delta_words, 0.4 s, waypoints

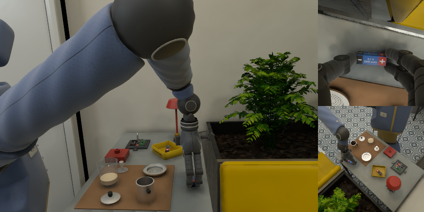R 90 432 770, 1 100 1, 5 1 -100, 51, tips 0 -37 176, 15 36 178, -15 37 178. Base. Camera 1279, -1 22 98, 100 6 0

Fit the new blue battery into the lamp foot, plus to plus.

R up 37 close 16t500509498i500493499m500491498 B500500500
